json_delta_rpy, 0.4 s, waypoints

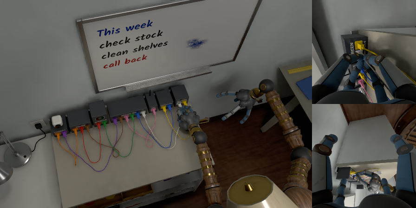R 743 -405 95, 9 49 -86, -59 73 36, 195, tips 0 -110 179, 109 0 179, 0 109 179, -109 0 179. L 837 -124 47, 89 0 -45, -32 -70 -63, 5, tips 0 11 180, 14 -1 179, 0 -14 180, -13 -1 180. Base. Camera 67 357 1755, 44 -17 -88, -29 -96 4

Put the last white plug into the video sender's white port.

{"right": {"position": {"x": 0.6, "y": 0.1, "z": -0.5}, "rotation": {"roll": -0.1, "pitch": 0.0, "yaw": 0.0}, "thumb": {"thumb_x": 0.0, "thumb_y": 0.1, "thumb_z": 0.0}, "middle": {"middle_x": 0.0, "middle_y": -0.1, "middle_z": 0.0}, "ring": {"ring_x": 0.1, "ring_y": 0.0, "ring_z": 0.0}}, "left": {"position": {"x": 9.6, "y": 1.3, "z": -1.3}, "rotation": {"roll": -0.4, "pitch": -0.1, "yaw": 0.0}, "grip": 0.00, "thumb": {"thumb_x": 0.0, "thumb_y": -6.4, "thumb_z": -3.8}, "index": {"index_x": -10.3, "index_y": 0.3, "index_z": -5.1}, "middle": {"middle_x": 0.1, "middle_y": 11.1, "middle_z": -5.2}, "ring": {"ring_x": 12.0, "ring_y": 1.4, "ring_z": -5.4}}, "base": {"forward": 0.2, "left": 0.0, "turn_left": 0.0}}
